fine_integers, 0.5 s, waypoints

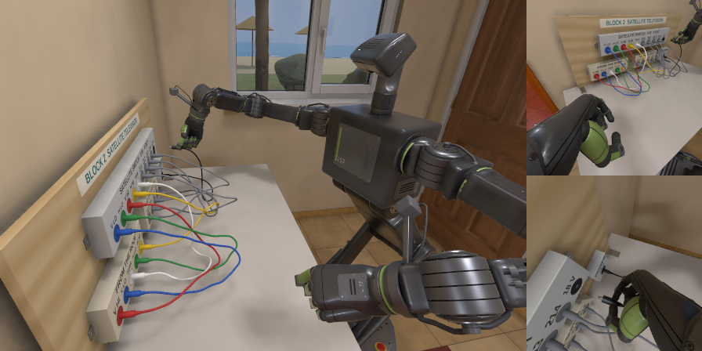R 551 -404 208, 58 34 -75, -19 -83 -52, 1, tips 18 35 106, 20 56 107, 6 45 62, -10 43 56, -22 42 50. L 446 297 190, -29 -50 -82, -87 49 0, 10, tips 17 -29 106, 17 -65 108, 6 -44 74, -10 -40 66, -22 -39 60. Base. Camera 707 537 574, -43 -78 -45, -88 47 3
55138,-40419,20820,-25227,4679,-7429,68,1796,3516,10570,1960,5644,10727,612,4525,6228,-1007,4306,5565,-2195,4171,5043,44647,29747,18980,13005,-22303,4068,1000,1718,-2921,10646,1748,-6491,10773,633,-4350,7384,-966,-3994,6604,-2168,-3930,5978,0,0,0

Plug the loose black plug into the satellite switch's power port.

59327,-41425,19787,-25091,5347,-7685,28,1996,5016,9670,2160,4244,9827,613,4530,6225,-1019,4330,5550,-2157,4172,5036,44624,29743,18990,12996,-22296,4085,1069,1655,-2883,10619,1738,-6515,10776,629,-4380,7297,-969,-3995,6585,-2157,-3930,5985,67,-8,-6
